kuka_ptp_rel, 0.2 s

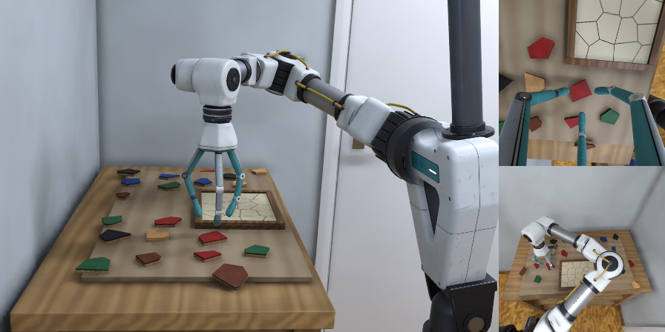R joints 129 54 -107 111 -72 90 81, 479 -188 74, -1 0 -100, -90 44 1, 59, tips 0 -36 200, 31 18 200, -31 18 200. Torso joints 216. Base. Camera 546 936 476, -12 -96 -25, -99 11 4

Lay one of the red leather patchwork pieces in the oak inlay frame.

PTP_REL {A1 -0.36, A2 0.32, A3 -1.33, A4 0.60, A5 -1.28, A6 -1.58, A7 -6.32}
GRIP(59.0)
SET_torso({t1 -2.2})
